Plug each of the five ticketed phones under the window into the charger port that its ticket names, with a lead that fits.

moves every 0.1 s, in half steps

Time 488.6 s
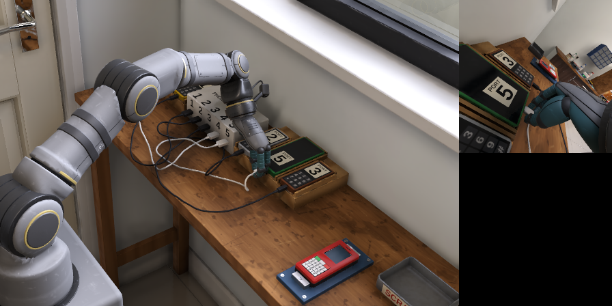C537 R522712521505600496541494409009t512529605i518551606m503551606e461645485

R502500502t506538476i498476486m501485492
R502500502500504498500t509546462i498468478m501480488
R504498504t509543468i498470482m501481490
R505498507t510544463i497467479m500480489
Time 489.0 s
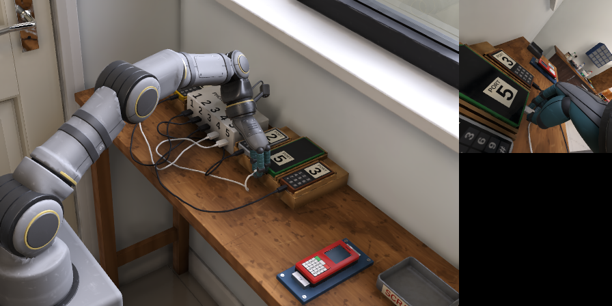C537 R522712521506600496540494408004t511533604i518550605m504551605e461646485

R507498507500502498500
R507498509502502498500t511544463m501479489
hold
R507498509
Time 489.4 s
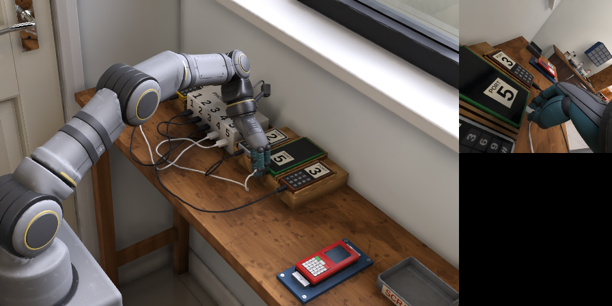C537 R522712521507600496538494408004t510534603i518550605m503552606e462647486

hold
hold
hold
R509498509
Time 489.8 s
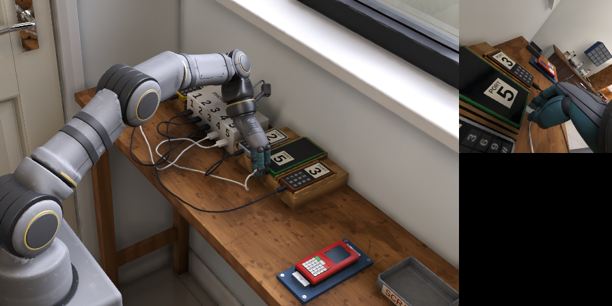C537 R522712522507600496538494408004t510534603i518550605m503552606e462647486

hold
hold
R509500509
hold
hold
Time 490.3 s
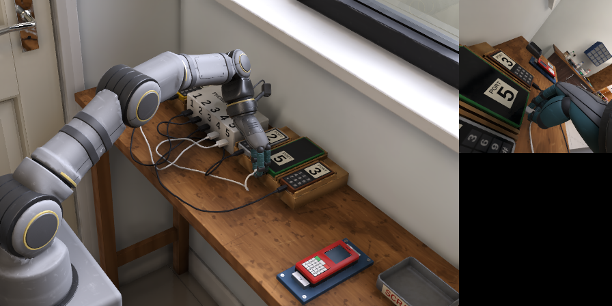C537 R522712522506600496538494408004t509535603i518550605m503552606e462648486

R508500505
R504500502
R502500500
R500500498500498500500
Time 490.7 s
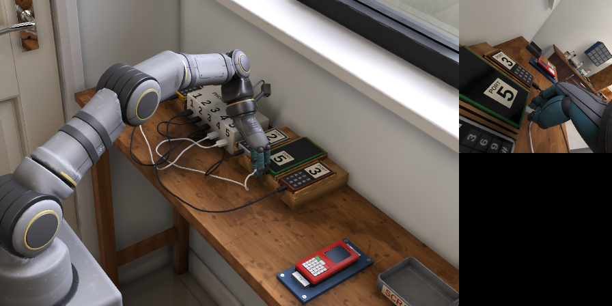C537 R522712521507600496538494408004t510534603i518550605m503551606e462647486

R498500496
hold
hold
Rt509541470i497469482m500480490
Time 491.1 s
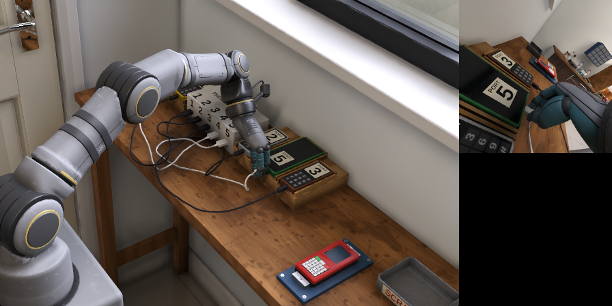C537 R522712521507600496538493408004t511534603i519550605m504551606e461646485

Rt508536477i498473486m500483492
Rt507535478i498474487
hold
Rt508539475i498472485m503483491
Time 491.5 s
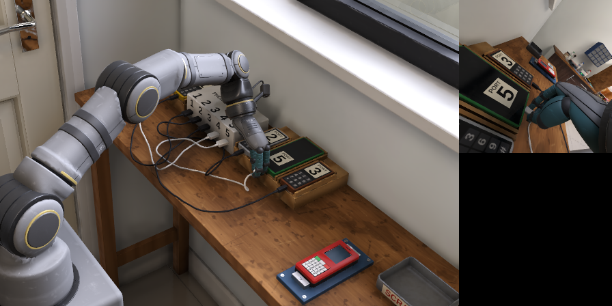C537 R522712521507600496539493408004t510532604i517550605m501550606e461646485

Rt510542470i499470482m503481490
Rt511546464i498467479m505481489
Rt511547462i498467478m504480489
R500498498t509543469i498470482m502482491
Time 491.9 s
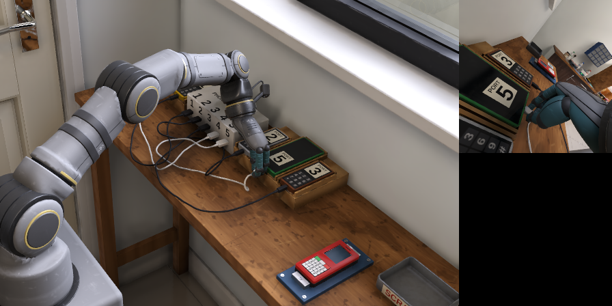C537 R522712521507600496539494408004t511532604i518549605m503548605e461646485

Rt507538476i498474486m502485492
R502498498
R504498498t507538477i498475486m502485492
R504500498t506529485i499482491m504489495
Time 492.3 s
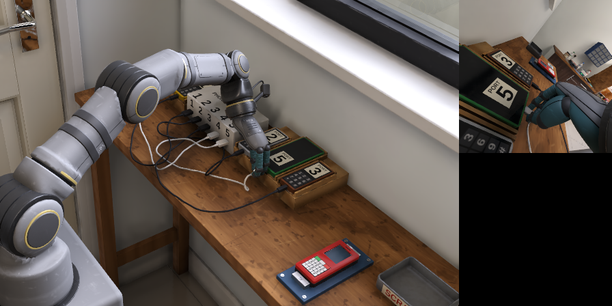C537 R522712521506600496539494408004t511531604i518549605m504548605e461646485

Rt503509496i499496497m501499498
Rt501494500i501505500m499506500
Rt502492500i501507500m500507500
Rt502491500i501506500m501507500
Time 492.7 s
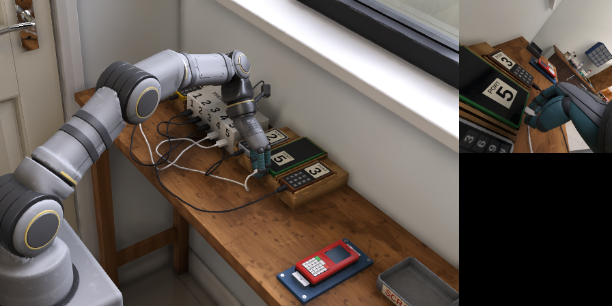C537 R522712521507600496539494408016t513526604i517554605m503554605e462646485

Rt501494500
Rt500498500i501501500m500501500
Rt500501500i500499500m500499500
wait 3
R498498498
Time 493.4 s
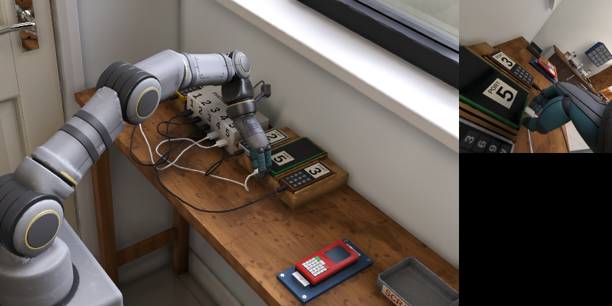C537 R522712521507600496539494408020t513523604i518555605m504556605e462646485

R496498496502496502500
R495496493504490504500
R493494491503486506500
R493492491503482508500
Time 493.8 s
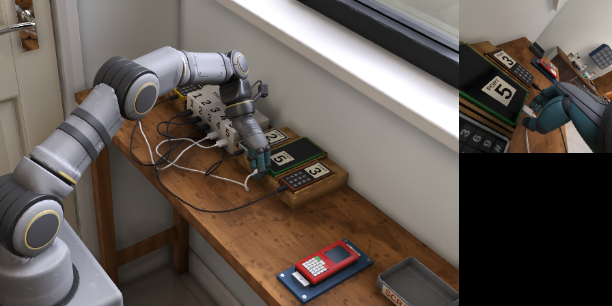C537 R521711520505600498544496410020t513523604i518555605m504556605e461643484

R493492491503480508500
R493494491503482508500
R495494493503486506500
R496496496502490504500
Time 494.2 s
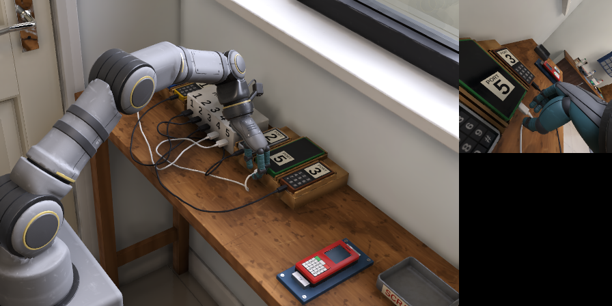C537 R520711519500600500552499415020t513523604i518555605m504556605e460638481

R498496496502494502500
hold
hold
hold
hold
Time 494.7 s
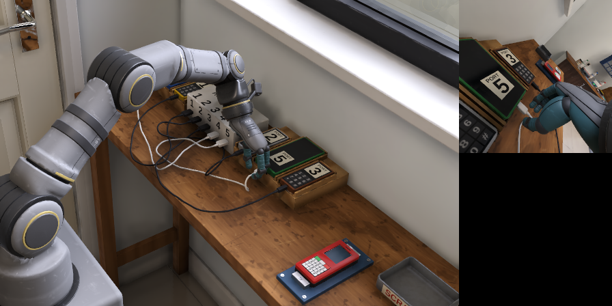C537 R520710519500600500554500416020t513523604i518555605m504556605e460637480

R500488498
R498474498
R496456496
R491442493t500496500i500504500m500503500e481470488
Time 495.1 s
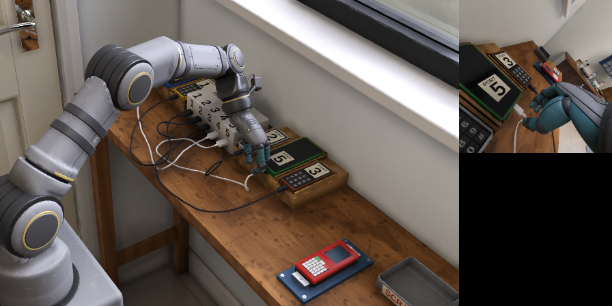C537 R519706519500600500554500416020t513523604i518555605m504556605e459635479

R479434488t500491500i500510500m500509500e474460483
R468432483t500486500i500514500m500514500
R454440477
R444446472i500506500
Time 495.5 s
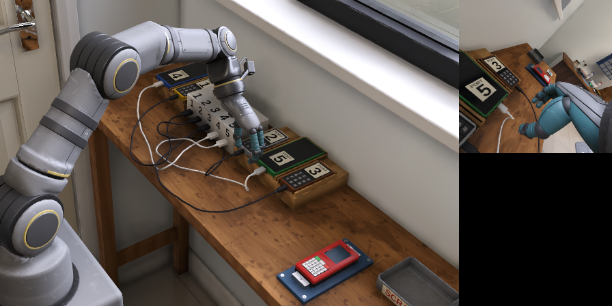C537 R514696516500600500554500416046t513510604i518569605m504569605e455628476

R440456472
R440462472t500498500
R448472475
R460478480
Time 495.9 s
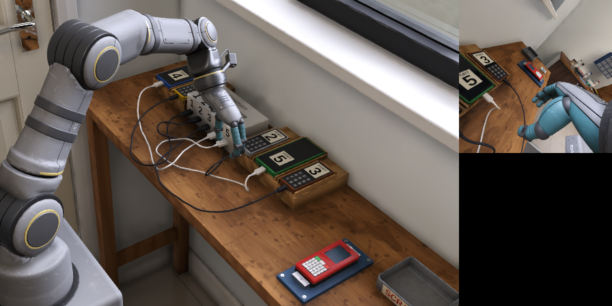C537 R505690512500600500554500416049t513508604i518570605m504570605e448620470

R475488487
hold
R496498498
hold
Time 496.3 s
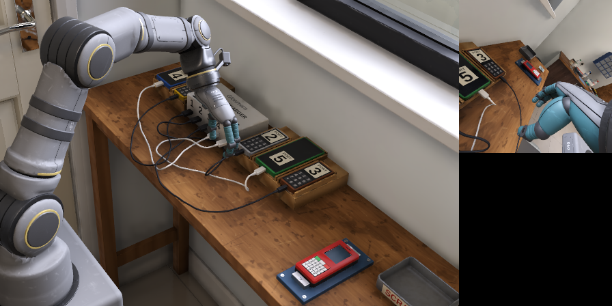C537 R502689511500600500554500416050t513508604i518570605m504570605e447618468

hold
hold
hold
hold
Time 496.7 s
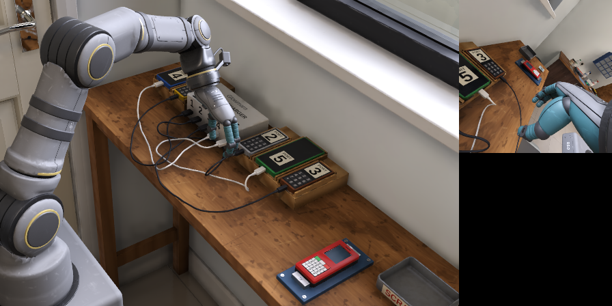C537 R502689511500600500554500416050t513508604i518570605m504570605e447618468

hold
hold
hold
hold
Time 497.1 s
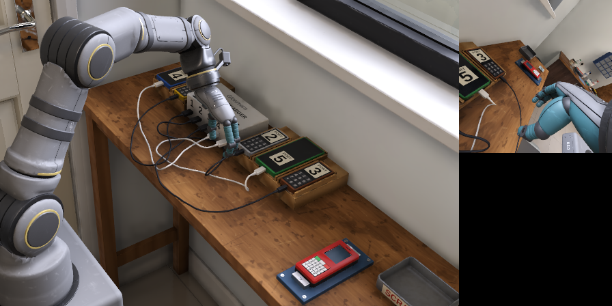C537 R502689511500600500554500416050t513508604i518570605m504570605e447618468

done
